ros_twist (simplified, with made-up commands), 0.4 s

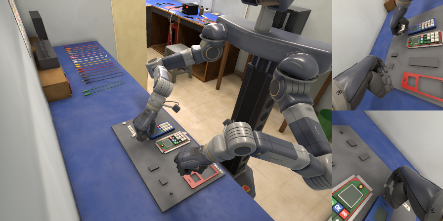R 532 -57 37, 0 0 -100, 97 25 0, 0, tips 17 35 106, 19 56 108, 6 44 64, -10 40 57, -21 40 52. L 504 203 104, 0 0 -100, -64 76 0, 7, tips 18 -31 106, 18 -63 107, 7 -43 74, -10 -40 66, -22 -39 60. Base. Camera 805 496 673, -44 -66 -61, -85 53 4

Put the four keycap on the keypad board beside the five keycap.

right_twist: {linear: {x: -0.075, y: 0.043, z: -0.001}, angular: {x: 0.01, y: 0.01, z: 1.60}}
right_gripper: {position: 0.000}
right_thumb: {thumb_x: 0.000, thumb_y: 0.000, thumb_z: 0.000}
right_index: {index_x: 0.000, index_y: 0.000, index_z: 0.000}
right_middle: {middle_x: 0.000, middle_y: 0.003, middle_z: -0.001}
right_ring: {ring_x: -0.002, ring_y: 0.003, ring_z: -0.002}
right_little: {little_x: -0.001, little_y: 0.003, little_z: -0.003}
left_twist: {linear: {x: 0.000, y: 0.000, z: 0.000}, angular: {x: 0.00, y: 0.00, z: 0.00}}
left_gripper: {position: 0.007}
left_thumb: {thumb_x: 0.000, thumb_y: 0.000, thumb_z: 0.000}
left_index: {index_x: 0.000, index_y: 0.000, index_z: 0.000}
left_middle: {middle_x: 0.000, middle_y: 0.000, middle_z: 0.000}
left_ring: {ring_x: 0.000, ring_y: 0.000, ring_z: 0.000}
left_little: {little_x: 0.000, little_y: 0.000, little_z: 0.000}
cmd_vel: {linear: {x: 0.000, y: 0.000}, angular: {z: 0.000}}
